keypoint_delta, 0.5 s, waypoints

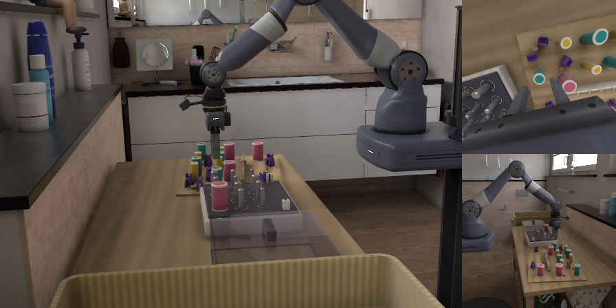R -54 360 1547, 0 100 0, -10 0 100, 46. Base. Camera 1256, -1 23 97, 100 3 0

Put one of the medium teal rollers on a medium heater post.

R501552499499501502499500502 B500500500
